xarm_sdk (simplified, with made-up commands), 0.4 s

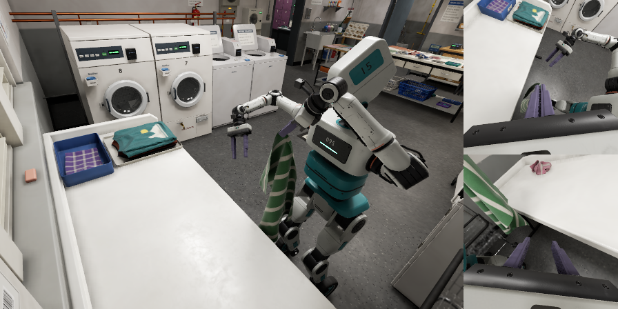R 416 -308 989, 30 69 -66, 59 -68 -45, 58. L 422 -11 1291, 7 -56 -82, -82 -50 27, 3. Base. Camera 987 591 1731, -41 -71 -57, -88 46 6
right.set_servo_cartesian([415.9, -307.9, 989.0, -145.8, -37.6, 18.3])
right.set_gripper_position(385)
left.set_servo_cartesian([421.6, -11.3, 1291.4, 161.8, -29.9, -49.5])
left.set_gripper_position(18)
base.move(0.0, 0.0, 0.0)

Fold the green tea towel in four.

right.set_servo_cartesian([415.8, -308.0, 989.0, -145.8, -37.6, 18.3])
left.set_servo_cartesian([418.8, -11.6, 1291.9, 157.6, -21.3, -36.4])
left.set_gripper_position(14)
base.move(0.1, 0.0, 0.0)
